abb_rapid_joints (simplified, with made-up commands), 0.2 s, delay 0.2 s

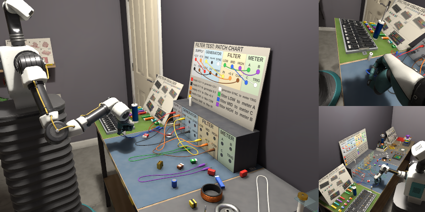R joints 0 30 110 61 -80 -19, 393 -244 54, -19 24 -95, 80 60 -1, 0, tips 18 37 106, 20 50 108, 7 44 67, -10 42 60, -21 40 54. Torso joints 446. Base. Camera -100 -1431 637, 51 80 -32, 84 -55 -3
MoveAbsJ [0.5,30.2,109.6,61.4,-79.9,-19.1], v10, fine, tool0;
g_MoveTo 0.0;
Set_thumb [18.1,36.8,106.5];
Set_index [19.7,49.8,107.9];
Set_middle [6.8,43.9,67.1];
Set_ring [-9.6,41.5,60.0];
Set_little [-21.1,40.1,54.4];
Set_torso [445.7];
Set_base [0.0,0.0,0.0];

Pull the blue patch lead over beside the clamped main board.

MoveAbsJ [13.5,25.1,109.1,57.2,-90.6,-11.5], v300, fine, tool0;
Set_thumb [17.3,39.5,105.2];
Set_index [20.1,47.0,106.1];
Set_middle [6.7,43.9,66.9];
Set_ring [-9.6,41.6,60.2];
Set_little [-20.6,39.8,54.7];
Set_base [0.1,-0.2,0.0];
